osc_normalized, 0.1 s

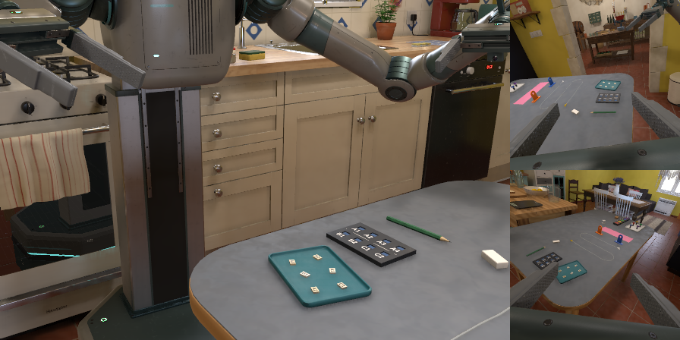R 622 -297 268, 71 58 -41, 64 -77 1, 128. L 610 400 248, 41 -86 -29, -91 -41 -7, 128. Camera 1297 -445 381, -83 45 -32, 47 88 0

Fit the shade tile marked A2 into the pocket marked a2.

[0.079, 0.101, -0.068, -0.008, 0.061, -0.063, -0.58, 0.000, 0.000, 0.000, 0.000, 0.000, 0.000, -1.00]
